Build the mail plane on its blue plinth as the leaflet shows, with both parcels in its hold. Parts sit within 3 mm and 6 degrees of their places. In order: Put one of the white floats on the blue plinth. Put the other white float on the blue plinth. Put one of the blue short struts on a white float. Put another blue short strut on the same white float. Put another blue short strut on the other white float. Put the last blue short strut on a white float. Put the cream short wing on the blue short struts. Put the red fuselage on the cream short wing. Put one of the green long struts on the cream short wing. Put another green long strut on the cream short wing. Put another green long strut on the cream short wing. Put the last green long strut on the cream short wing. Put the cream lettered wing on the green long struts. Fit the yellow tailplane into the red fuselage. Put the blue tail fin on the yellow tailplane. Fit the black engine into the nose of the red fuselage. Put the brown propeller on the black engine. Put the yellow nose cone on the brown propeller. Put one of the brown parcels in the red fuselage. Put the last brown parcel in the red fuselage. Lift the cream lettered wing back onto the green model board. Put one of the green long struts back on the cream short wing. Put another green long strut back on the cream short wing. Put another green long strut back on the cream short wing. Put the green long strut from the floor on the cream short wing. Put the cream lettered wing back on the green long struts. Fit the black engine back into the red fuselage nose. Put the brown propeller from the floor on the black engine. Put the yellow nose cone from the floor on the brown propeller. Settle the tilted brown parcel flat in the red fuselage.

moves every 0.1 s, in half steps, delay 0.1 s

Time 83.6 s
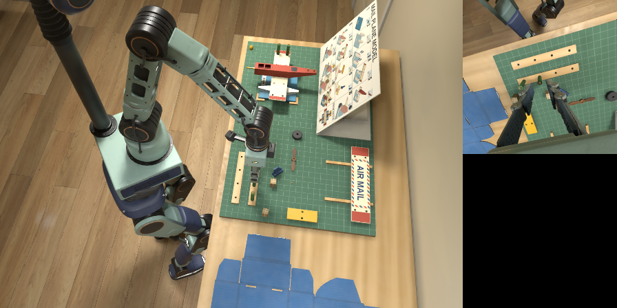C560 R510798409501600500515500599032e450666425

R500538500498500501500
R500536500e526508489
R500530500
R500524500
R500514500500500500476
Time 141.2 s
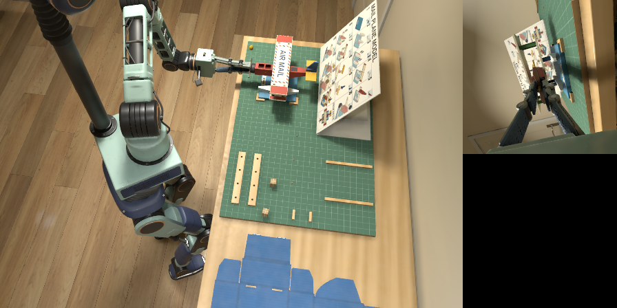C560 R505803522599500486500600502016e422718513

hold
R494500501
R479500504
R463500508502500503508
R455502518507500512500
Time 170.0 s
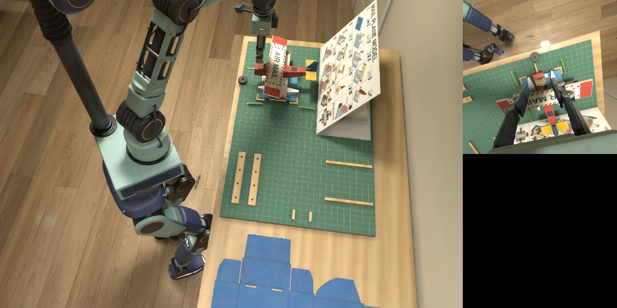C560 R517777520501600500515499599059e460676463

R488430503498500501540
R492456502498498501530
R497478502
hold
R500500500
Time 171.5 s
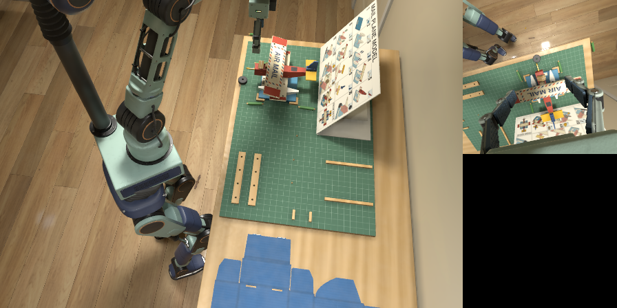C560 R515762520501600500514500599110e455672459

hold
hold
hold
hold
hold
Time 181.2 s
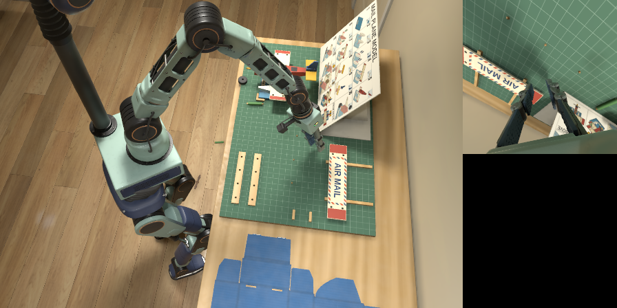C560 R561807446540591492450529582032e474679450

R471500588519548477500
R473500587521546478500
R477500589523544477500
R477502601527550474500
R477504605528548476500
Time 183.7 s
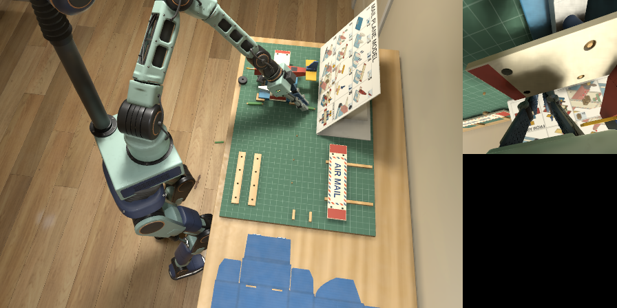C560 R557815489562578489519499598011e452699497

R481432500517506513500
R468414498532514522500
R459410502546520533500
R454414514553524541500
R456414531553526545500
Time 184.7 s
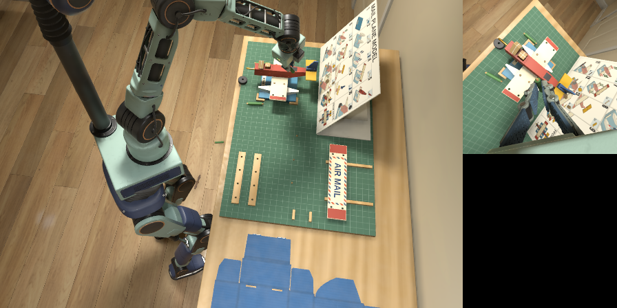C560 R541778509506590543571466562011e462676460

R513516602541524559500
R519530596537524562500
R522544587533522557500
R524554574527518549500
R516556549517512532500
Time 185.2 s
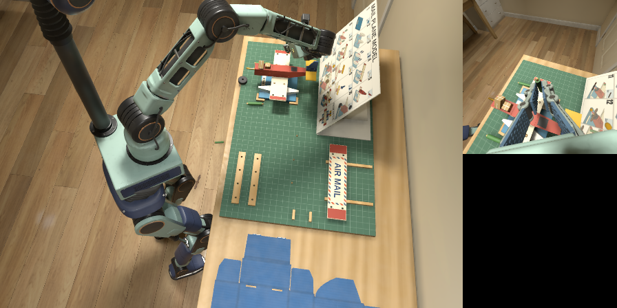C560 R546785532476570567591492540011e484694466

R508548521508506514500
R502528508
hold
hold
hold
R499502498
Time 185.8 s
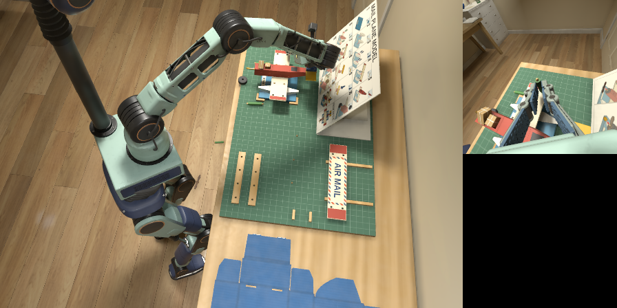C560 R547793536472563572593499537011e493705467

R497504499500498500500
R498506501
R498510501
R500512500
R500512500
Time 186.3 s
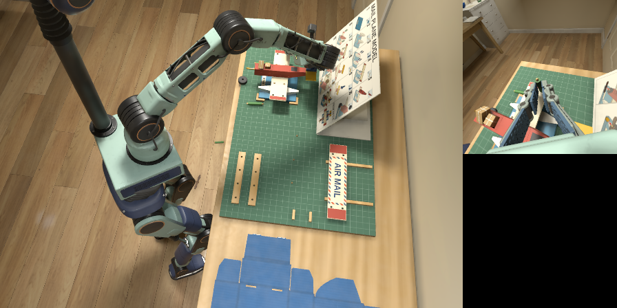C560 R547795536471563572593499538011e494706467

R500508500
hold
hold
R500500500500500500513
hold
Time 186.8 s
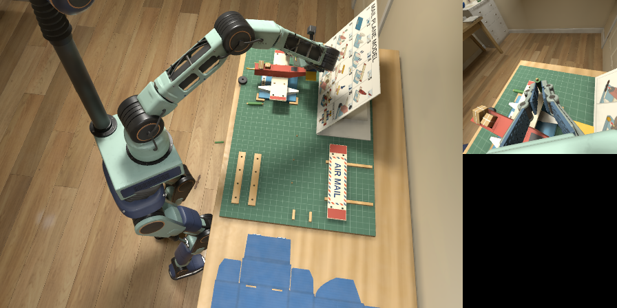C560 R547796536471563572593499537011e494707468

hold
R500500500
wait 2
R502494492
R508482479
R507470473495500491508
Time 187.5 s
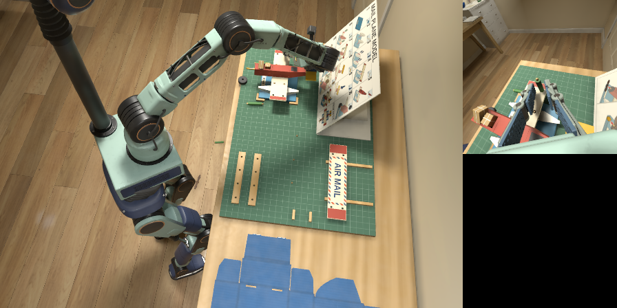C560 R547795535471563572593499538024e494706466

R497462476485500476500
R481462488476496461500
R471472499469494449500e392414526
R465486507465490442500e379422529
R459492513464488440500
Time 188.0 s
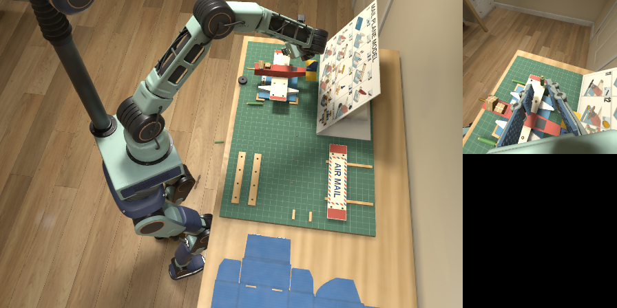C560 R544787531493581558588477542032e471686470

R455498515462484441500
R454506516459482443500
R451514520458478446500
R448518522457476449500e393506555
R446528523454474451500e386526571
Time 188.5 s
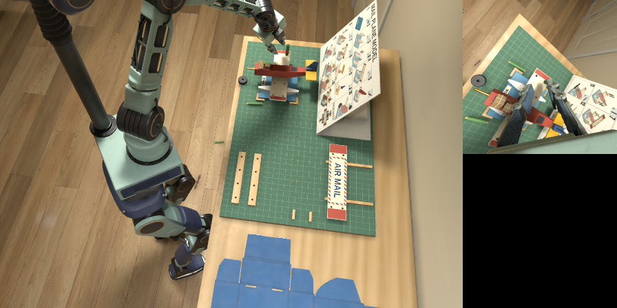C560 R531788536533590529559457568032e442679479

R445538524451470455500e372554587
R445544524449468458500e367578593
R445550522448468461500
R450558518450470467500
R455566515453472472500
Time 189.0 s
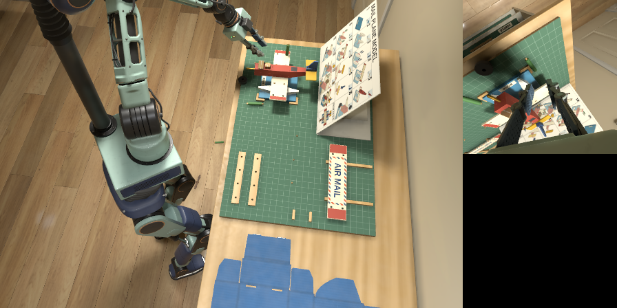C560 R518798541560580505524475594032e414694497

R470560509465480481500
R488548503480490491500
R500530500
hold
hold
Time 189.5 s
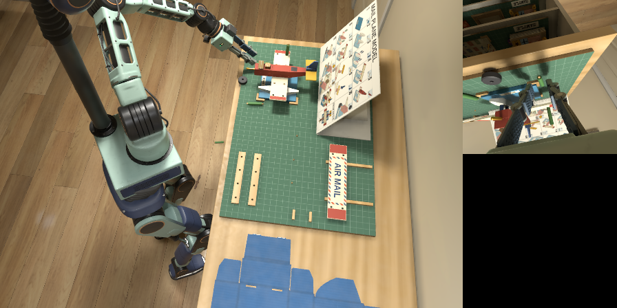C560 R511812544572570495507500600032e400714507

R500500500
hold
R505506501500498500500
R515518502
R523522503501498502500
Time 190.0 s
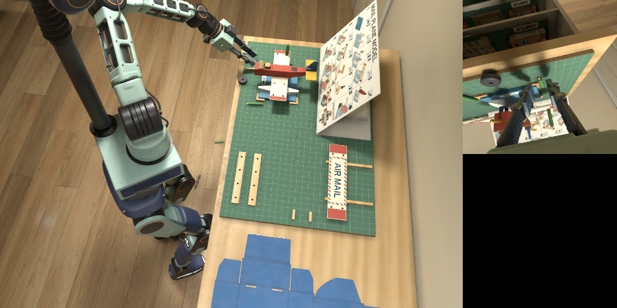C560 R511812544571570496507499600032e401714507

R520520502
R511512498500500500476
hold
R500500500
hold
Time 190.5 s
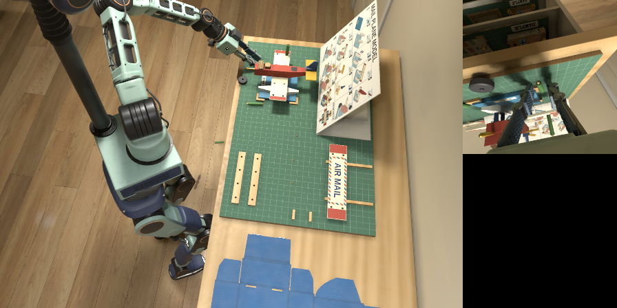C560 R515817544571570496506499600020e404717510

hold
hold
R500490500501500502500
R500472500504502502496
R500458500514506508504
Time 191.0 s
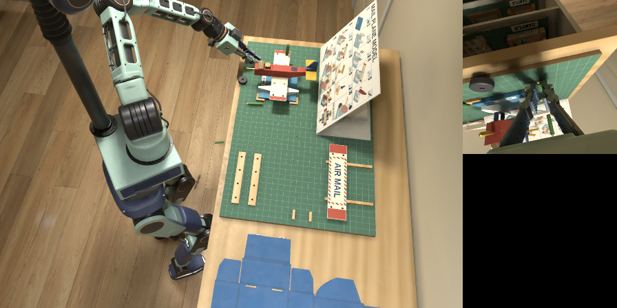C560 R515815544570571497506499600011e405714509

R501452502532514518500
R504454500544522527500
R503456498549526531500
R504456500551528534500
R506458499549530538500
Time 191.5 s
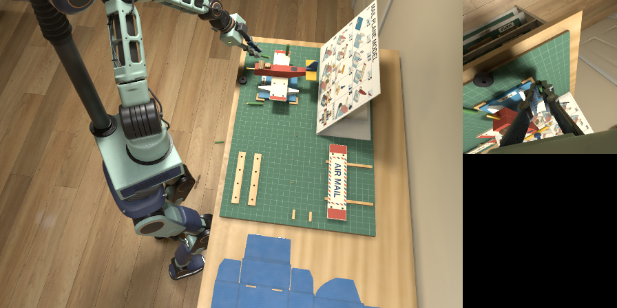C560 R516802544555582513527467590011e423689493

R512458497548530541500
R516460495547530542500
R520462495542530542500
R523466495539528544500e586480427
R529472494538528547500e579494441
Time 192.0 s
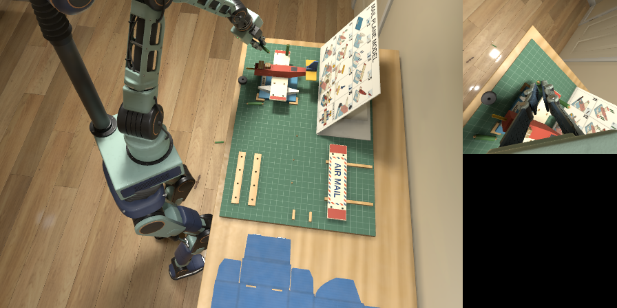C560 R520792543530588538566452558011e449675470

R534480491537530550500
R538486489537530553500
R539492488533528555500
R542498488529526552500
R540506490524520547500
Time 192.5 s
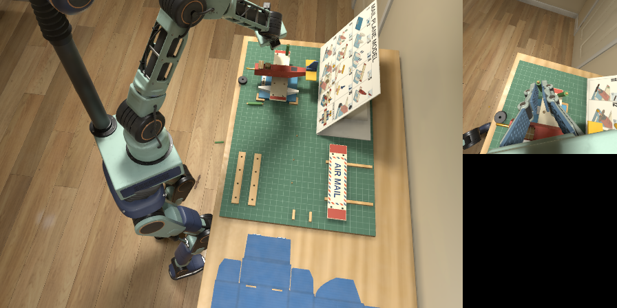C560 R530787539503579561595479523011e469680462

R535512488517516536500
R525520492510510520500
R512520497504504507500
R503512498
hold
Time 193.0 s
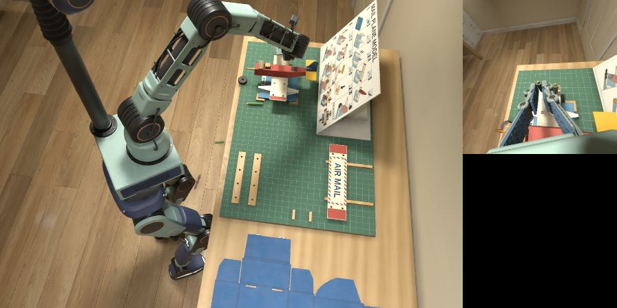C560 R537790538492571570599500512011e479687461

R500500500
hold
hold
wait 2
R498502501
R498506501
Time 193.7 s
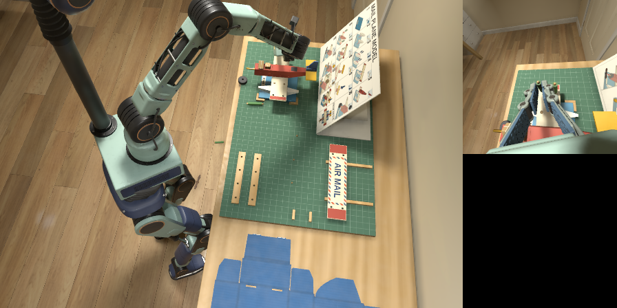C560 R537791537492571570599499512011e479687461

R500510500
R500512500
R501510502
R501508502
hold
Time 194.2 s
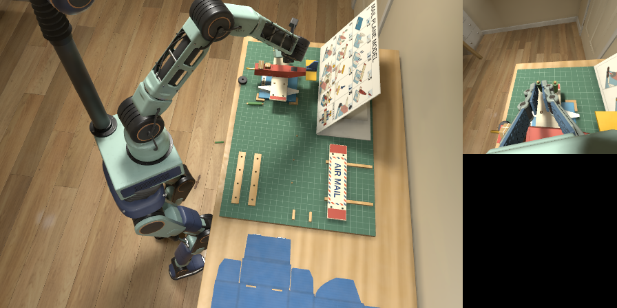C560 R537793538492571570599499512011e480688462

hold
hold
R500500500498498501513
hold
R500500500500500500500
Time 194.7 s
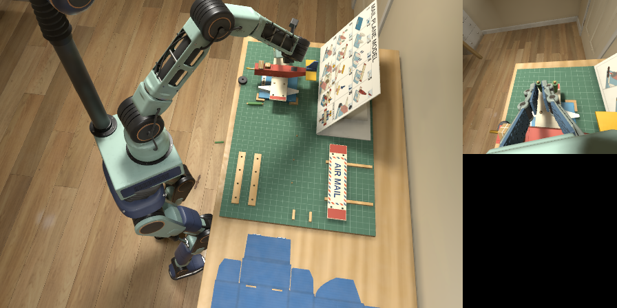C560 R537793538492571570599500512014e481688462

hold
hold
R502490492499500498500
R503478477496500498508
R505470466484500486500
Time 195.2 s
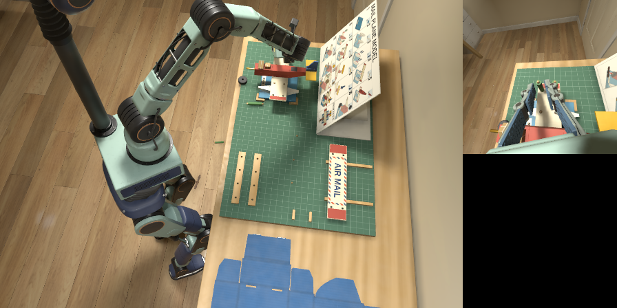C560 R537793537492571570599499512024e480688461

R509468464469500468500
R509470464457496456500
R510472463450494453500
R512476458449488451500
R508478451450480453500
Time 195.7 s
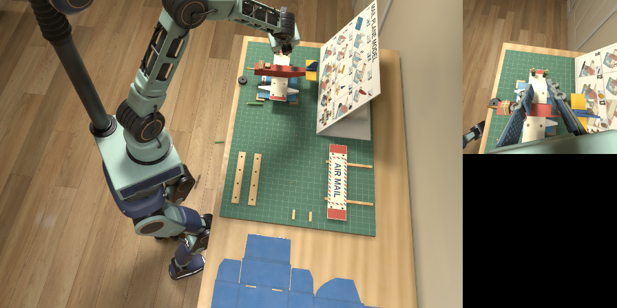C560 R539785527515588545595475518032e462677463

R495488442452472456500
R477504435452466459500
R459522436451460466500
R444536443453454472500
R437548450454452479500
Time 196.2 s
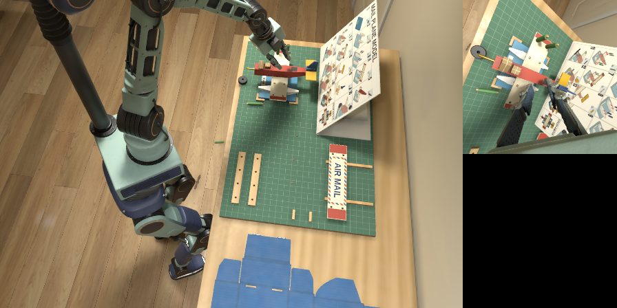C560 R534785510544589512566459563032e439671466

R430554454454448481500
R426556459454448486500
R425558461454448490500
R427562465459452494500
R432560469467460496500
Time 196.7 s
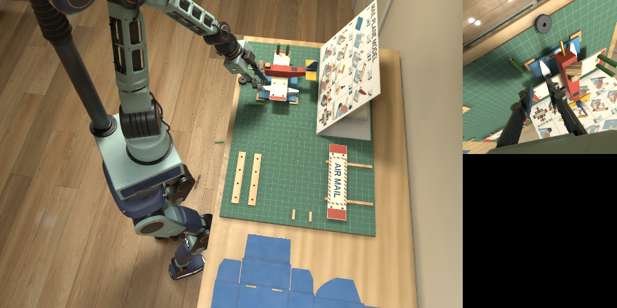C560 R516799499553585501525483595032e425674474

R455550476480474498500
R479538485490490499500
R494524494497498502500
hold
hold
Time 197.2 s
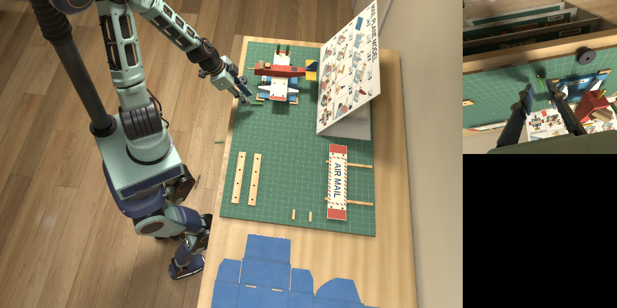C560 R505811494555583498504500600032e415682485

hold
R508514502
R515528502
R515528502501500502500
R511520498501500502476
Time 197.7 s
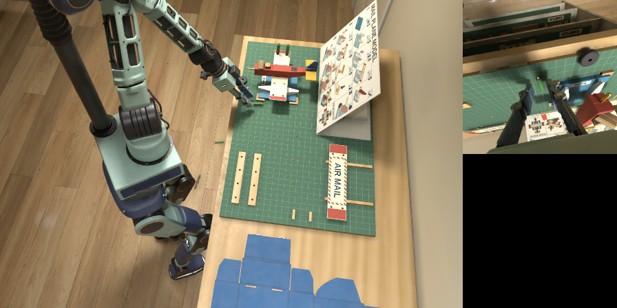C560 R508815494555584498504500600032e418686490

R506508499
hold
hold
R500500500
hold
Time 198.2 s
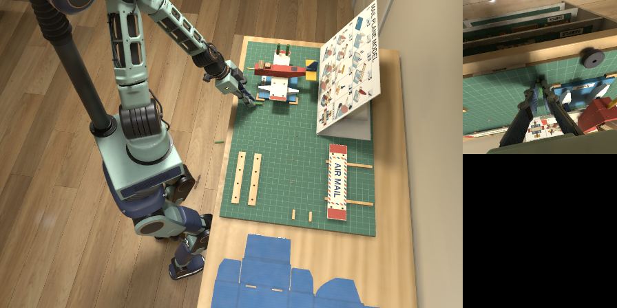C560 R509816494554584498504499600011e420686491

R500498500500500500496
R500482500
R500466500502500503500
R500464500511502514500
R503468501519504524500
R504476502519502524500
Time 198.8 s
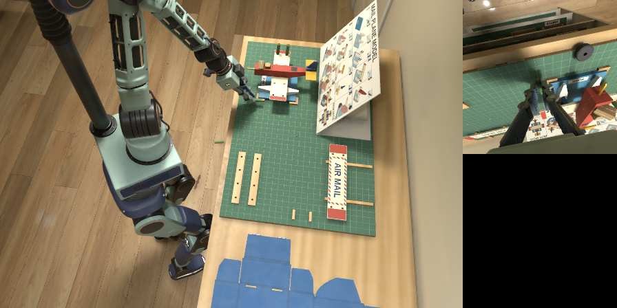C560 R509810494549587503505494600011e425678481

R502482503517502520500
R500488504516504518500e559480427
R501490502513504518500e547488439
R501490502513502518500e542490442
R501490502516502518500
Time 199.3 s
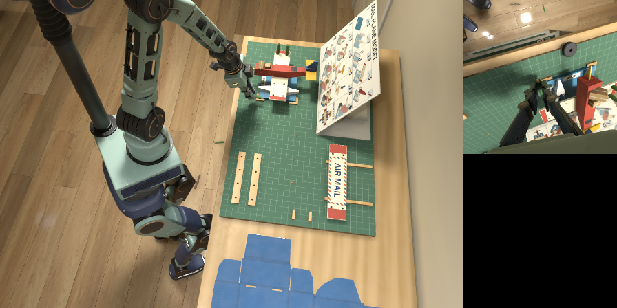C560 R509806495531594516511480597011e446669454

R503488501515504521500
R505484501517506525500
R508478502523510535500e542504453
R514472501531514547500e552512459
R526464501533518555500e569522463
